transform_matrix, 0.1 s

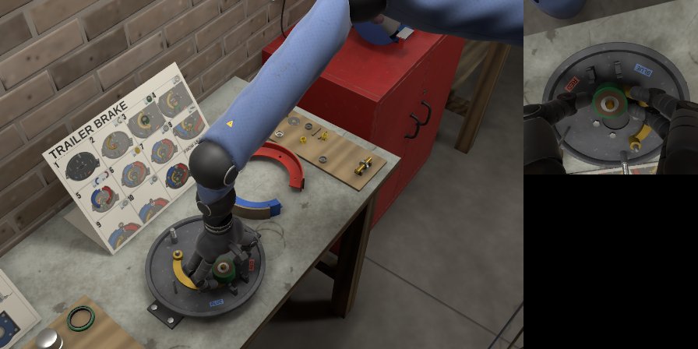R 815 30 57, 1 1 -100, 58 81 1, 55, tips 0 -40 164, 15 38 165, -15 38 165. Base. Camera 519 645 1140, 21 -63 -74, -95 -30 -1
matrix: -0.812 0.583 0.007 0.815 0.584 0.812 0.006 0.030 -0.002 0.010 -1.000 0.057; gripper: 0.055; thumb: 0.000 -0.040 0.164; index: 0.015 0.038 0.165; middle: -0.015 0.038 0.165
base: 0.000 0.000 0.000

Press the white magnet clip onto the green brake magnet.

matrix: -0.812 0.584 0.008 0.816 0.584 0.812 0.006 0.029 -0.003 0.010 -1.000 0.074; index: 0.015 0.038 0.166
